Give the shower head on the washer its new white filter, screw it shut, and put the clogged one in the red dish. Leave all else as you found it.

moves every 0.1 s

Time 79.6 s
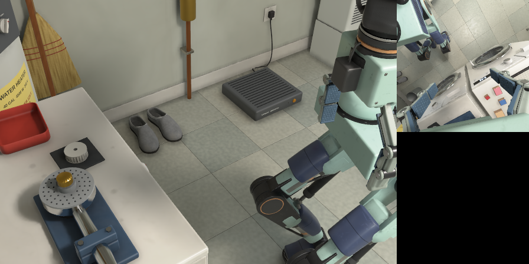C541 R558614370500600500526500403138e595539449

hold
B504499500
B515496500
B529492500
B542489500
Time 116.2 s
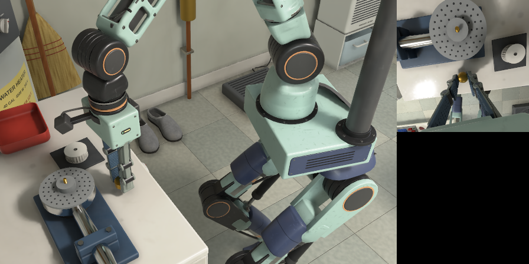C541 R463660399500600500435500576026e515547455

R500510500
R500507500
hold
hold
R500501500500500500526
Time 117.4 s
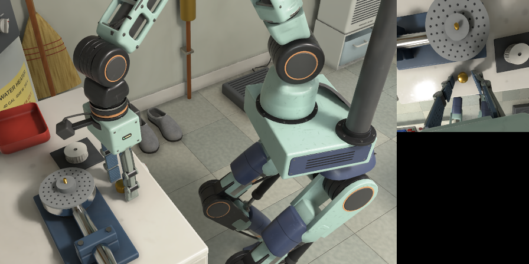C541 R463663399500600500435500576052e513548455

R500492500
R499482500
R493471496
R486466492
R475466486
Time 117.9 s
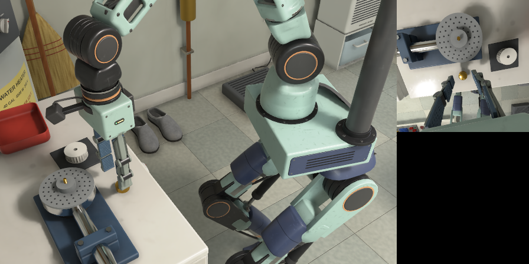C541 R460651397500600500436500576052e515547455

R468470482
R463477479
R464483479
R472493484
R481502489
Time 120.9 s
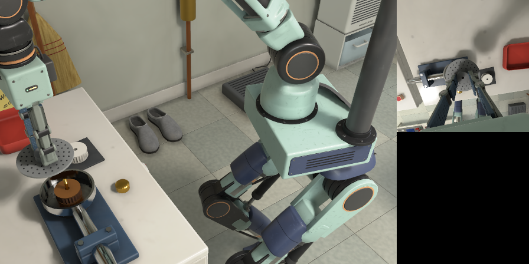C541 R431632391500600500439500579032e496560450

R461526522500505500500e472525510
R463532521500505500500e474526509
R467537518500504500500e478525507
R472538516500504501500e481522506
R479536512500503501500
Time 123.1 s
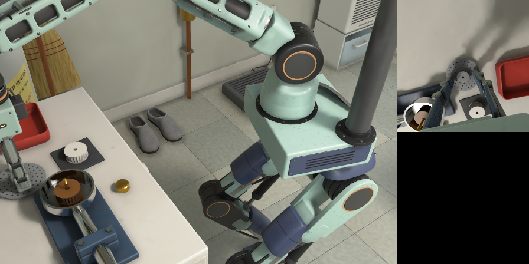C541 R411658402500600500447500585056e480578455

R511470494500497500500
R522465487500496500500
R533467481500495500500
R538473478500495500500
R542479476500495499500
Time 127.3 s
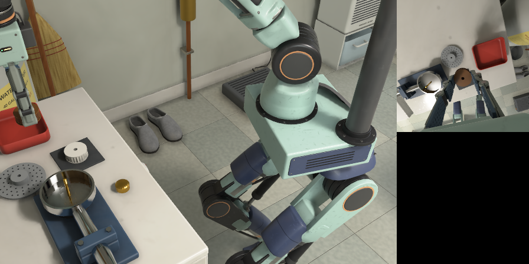C541 R416631419500600500455500589046e492563463

R472519538500507501500e483518519
R472521537501507500500e483520517
R473522537500507500500e483521516
R475524534500506501500e486519514
R480526528500506501500e488517511
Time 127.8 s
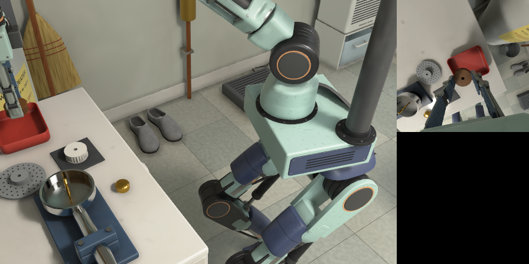C541 R402643438500600500467501594046e482574472

R487524517501505501500e492513508
R494520508501503500500e496508505
R498511503
R500504501
hold
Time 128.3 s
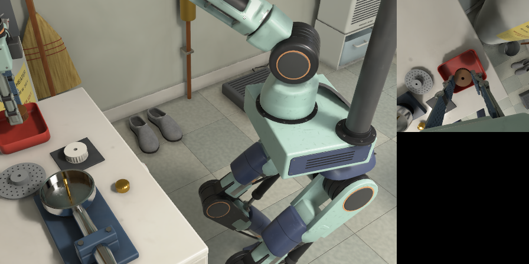C541 R399650441500600500471500596046e480578475

hold
hold
hold
R500507500
R500515500
R500520500
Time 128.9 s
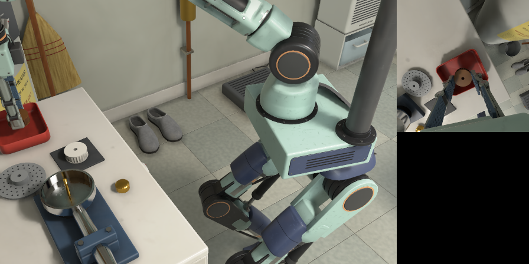C541 R399654441500600500471500596046e479579475

R500520500
R500516499500501501500
R500511499
hold
R500502500
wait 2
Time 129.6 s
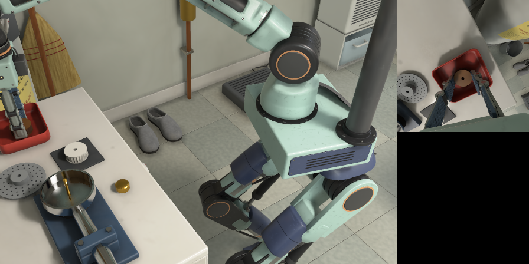C541 R399660441500600500471500596046e479580476

R500502500500500500518
hold
hold
hold
hold
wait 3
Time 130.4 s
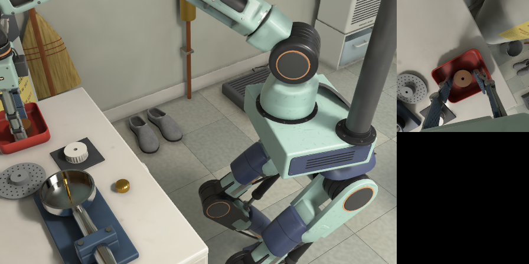C541 R399660441500600500471500596064e479580476

R500490500
R500480500500499500500
R501470499500498500500
R504467498500498500500
R514467492500497500500
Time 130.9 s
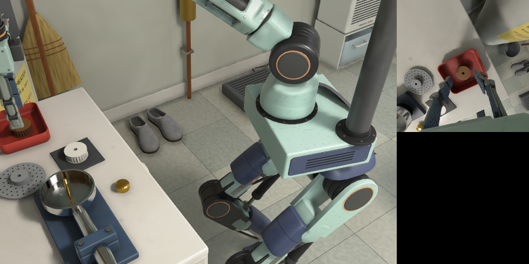C541 R400649441500600500469500595064e481577475

R525472486500495500500
R535486480500494499500
R542500476500494499500
R545510474500494499500
R545514474500494500500
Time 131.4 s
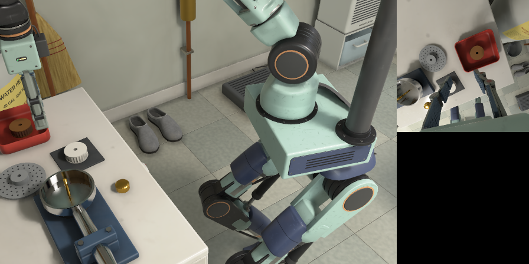C541 R419644430500600501460499591064e493563476

R539514477499495500500
R533513481499496499500
R523511486499496499500
R514509491
R507507496500499499500
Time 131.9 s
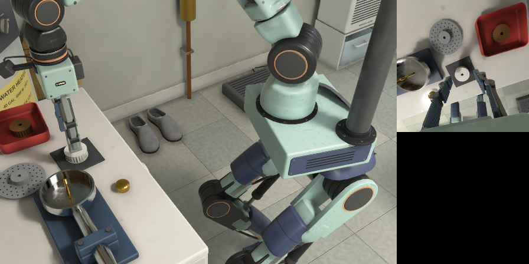C541 R434651421499600500453500588064e499557476

R503506498
R500504500
hold
hold
R500500500
R500501500
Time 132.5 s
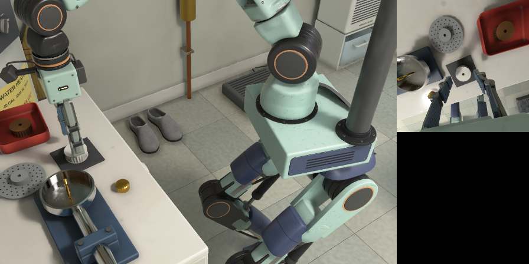C541 R435652421500600500453500588064e499557475

R500506501
R500511501
R499514501
R499514500
R500511500
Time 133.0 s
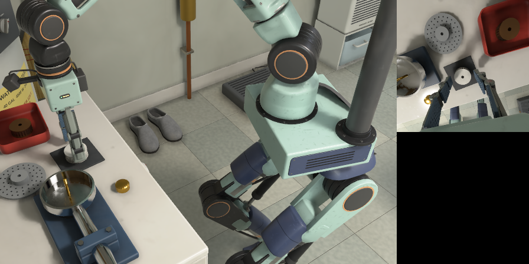C541 R435658421500600500453500588064e497559476

R501508500
R500504500
hold
hold
R500500500500500500479
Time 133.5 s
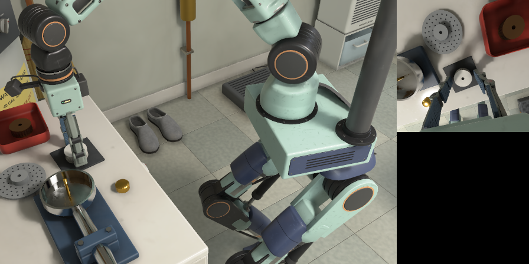C541 R435660421500600500453500588064e496560476

hold
hold
hold
hold
hold
R500500501500500500495
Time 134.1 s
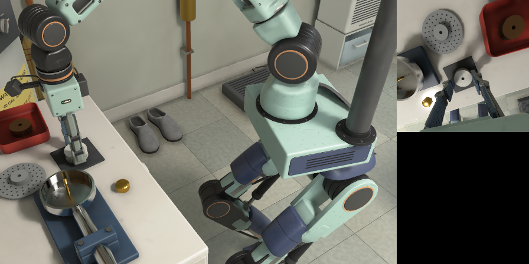C541 R435660421500600500453500588047e496560476

hold
R500500500
hold
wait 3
R500491500500499500500
R500481498
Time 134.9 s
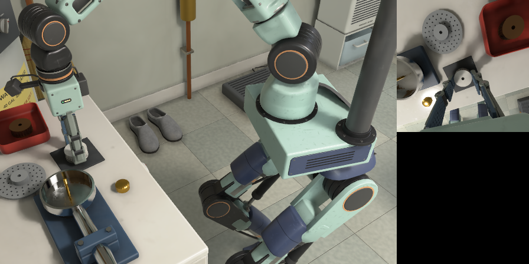C541 R435659421500600500452500588046e497559476

R502472487500497500500e504496497
R504469475500494500500
R505470464500493500500
R506473458500493500500
R506479455500493500500
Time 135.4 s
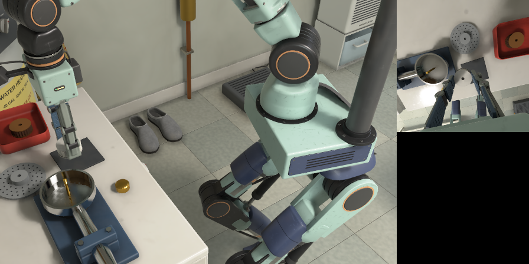C541 R437643407500600500444500583046e497558469

R507483454500494500500
R506489461500495500500
R504492469500496500500
R503496478499497500500
R502500485499498500500
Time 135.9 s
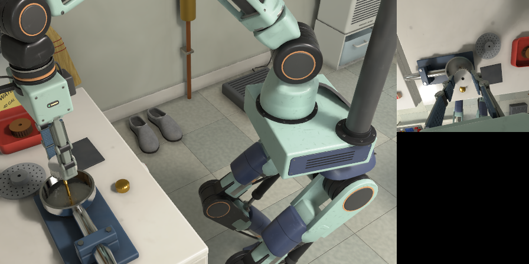C541 R440637388500600500437500577046e493562457

R501502492
R500503497500499500500
hold
R500501500
hold
hold
